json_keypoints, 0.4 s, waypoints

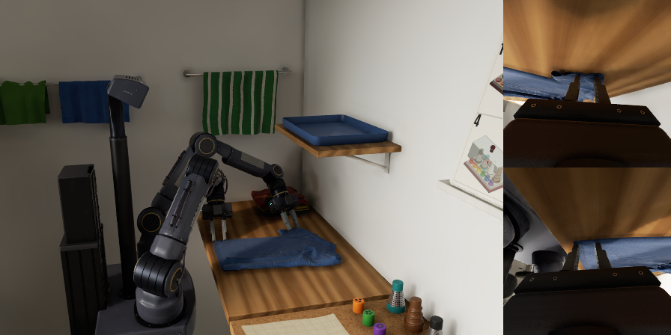R 289 120 18, -2 -55 -84, 100 -3 0, 29. L 582 154 18, 21 -59 -78, 95 33 0, 26. Base. Camera 62 -1448 729, 21 94 -27, 98 -22 -1
{"right": {"points": [291.0, 185.6, 118.4, 264.3, 120.8, 17.9, 313.2, 119.2, 17.9]}, "left": {"points": [557.3, 223.9, 111.7, 603.5, 161.2, 17.7, 560.4, 146.3, 17.5]}, "base": [0.0, 0.0, 0.000]}

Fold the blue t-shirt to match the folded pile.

{"right": {"points": [291.7, 185.3, 116.9, 268.0, 120.5, 16.4, 310.9, 119.2, 16.3]}, "left": {"points": [558.5, 224.4, 107.9, 602.1, 160.3, 13.9, 561.6, 147.0, 13.8]}, "base": [0.4, 0.0, 0.000]}
